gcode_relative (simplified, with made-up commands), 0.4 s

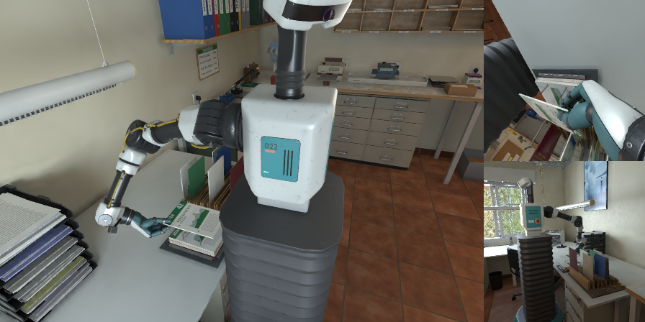R -38 -451 138, -58 81 5, 8 11 -99, 0, tips 15 39 124, 20 53 125, 5 51 123, -12 49 121, -26 55 108. Base. Camera 582 98 864, -80 -30 -51, -33 94 -4

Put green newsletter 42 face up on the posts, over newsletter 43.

G91 G1 X-17.8 Y-3.1 Z-13.5 A-1.5 B2.9 C-2.4 S0.0
